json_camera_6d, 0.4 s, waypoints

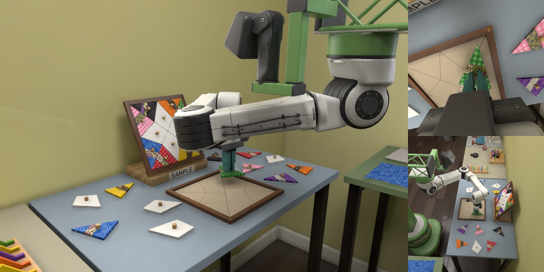R 85 109 1100, 0 97 26, 78 -16 60, 10. Base. Camera 1290, 0 -97 -26
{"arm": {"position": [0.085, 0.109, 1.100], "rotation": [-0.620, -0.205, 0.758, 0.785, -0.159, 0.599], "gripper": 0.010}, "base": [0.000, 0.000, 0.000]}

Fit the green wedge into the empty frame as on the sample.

{"arm": {"position": [0.097, 0.120, 1.124], "rotation": [-0.606, -0.208, 0.768, 0.796, -0.155, 0.586], "gripper": 0.000}, "base": [0.000, 0.000, 0.000]}
